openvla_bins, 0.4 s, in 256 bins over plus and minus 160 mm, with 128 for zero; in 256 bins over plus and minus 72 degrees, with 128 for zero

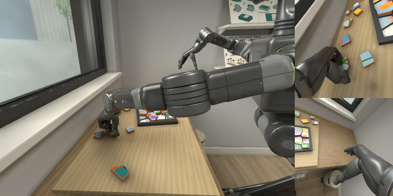R 267 -201 1057, 3 95 30, -81 -16 57, 96, tips 15 -12 123, 21 106 124, 4 106 125, -13 107 122, -28 104 102. L -157 162 732, 2 95 30, 56 24 -79, 25, tips 17 -18 106, 16 -74 108, 6 -44 74, -10 -40 66, -21 -39 59. Base. Camera 395, -3 -95 -31

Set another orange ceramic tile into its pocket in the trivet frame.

128 128 128 128 128 128 255 128 128 128 128 128 128 128 128 128 128 128 128 128 128 128 132 98 122 128 133 129 27 128 127 128 128 129 128 128 128 125 128 128 126 128 127 125 128 128 128
